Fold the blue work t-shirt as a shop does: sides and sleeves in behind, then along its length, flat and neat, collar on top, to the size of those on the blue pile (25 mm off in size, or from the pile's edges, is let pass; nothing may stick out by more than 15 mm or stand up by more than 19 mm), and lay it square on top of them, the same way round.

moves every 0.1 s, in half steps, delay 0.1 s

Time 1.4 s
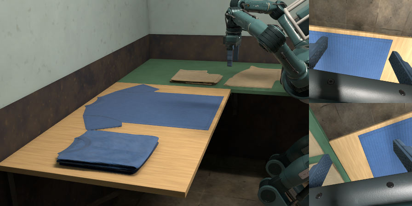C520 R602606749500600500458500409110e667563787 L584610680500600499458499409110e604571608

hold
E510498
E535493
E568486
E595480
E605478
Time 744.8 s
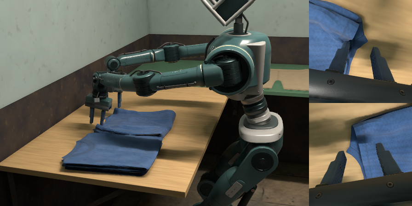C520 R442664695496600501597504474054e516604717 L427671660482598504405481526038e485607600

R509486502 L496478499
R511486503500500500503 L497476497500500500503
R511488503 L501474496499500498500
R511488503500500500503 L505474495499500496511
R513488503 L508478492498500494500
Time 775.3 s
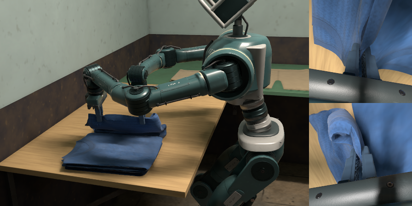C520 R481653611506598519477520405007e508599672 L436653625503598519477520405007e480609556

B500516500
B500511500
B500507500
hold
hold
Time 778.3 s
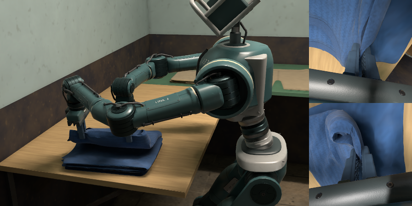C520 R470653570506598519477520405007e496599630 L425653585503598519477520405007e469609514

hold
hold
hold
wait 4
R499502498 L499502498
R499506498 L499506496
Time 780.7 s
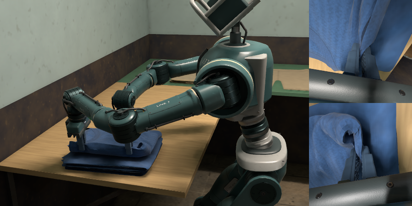C520 R470663565504598517476518405007e497604626 L425663580503598517476517405007e470613511

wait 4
B498504500
B495511500
B492518500
B491519500
B493514500
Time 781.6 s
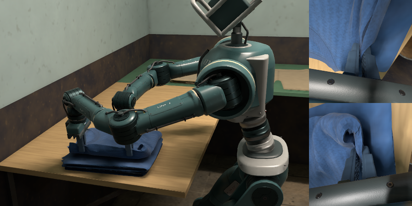C520 R471663560504598517476518405007e499604619 L426663574503598517476517404007e471613505

hold
hold
hold
hold
hold
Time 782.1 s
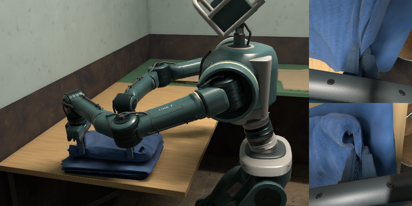C520 R471663557504598517476517405007e499604617 L427663572503598517476517404007e472613503

hold
R500500500
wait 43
R500502500 L500502500
R500504500 L500506500
R500506500 L500510500
R500506500 L500512500
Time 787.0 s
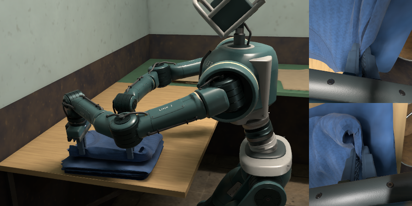C520 R471663557504598517476517405007e499604617 L427664572502598517476517404007e472613503

R500506500 L500510500
hold
hold
L500506500
hold
L501506502
R500504500 L501506502
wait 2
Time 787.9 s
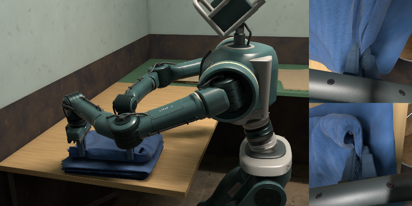C520 R471664557504598517476517405007e499605617 L426665572502598517476517404007e472614503

L501506502
L501508502
hold
R499504502
R497504503 L499506504
R495504505 L498506507
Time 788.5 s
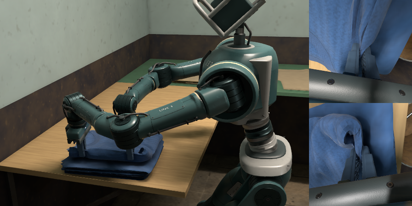C520 R471664557504598517476517405007e499605617 L426665572502598517476517404007e472614503

R494502508 L495506512500502500500
R492504510500502500500 L493506512
R492504510 L493506514500502500500
R492502510500502500500 L493506514500502500500
R490502511500502500500 L493506514
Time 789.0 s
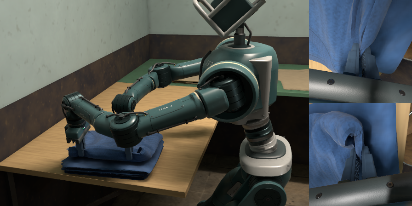C520 R470664558504598517475517405007e499605618 L425666574503599517475517405007e472614506

R490504511 L493506514500502500500
R492504510500502500500 L493506512
L494506510502502499500
R497504505
hold
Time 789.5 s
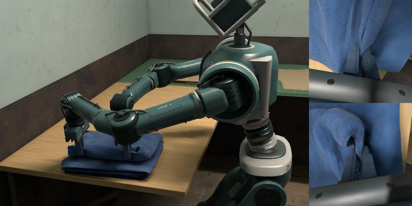C520 R468665560504599516474517405007e499605620 L424666576503599517474517405007e471614509

hold
hold
hold
L499508502
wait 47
R499502502 L499502502
R499498502 L499498502
R501492502 L501494502
R502488501502500499500 L502486501
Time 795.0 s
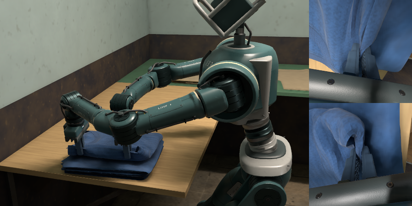C520 R468664560504599516474517405007e499605620 L424665576503598517473517405007e471614509

R504484499 L504482499501498502500
R503484497 L505482497
R506484498499498498500 L505484495
R508486498 L505484495500498500500
R507486496500498500500 L507484494
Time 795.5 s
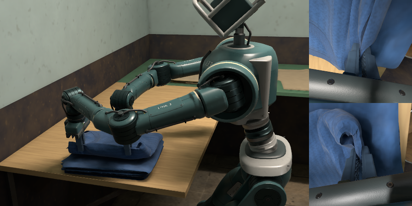C520 R470660560505598517475518405007e499603620 L425661575502598517474517405007e471612507

R509488495 L508486492500498500500
R507490496 L506488492
R505494497 L505492495
R503496497502498499500
hold
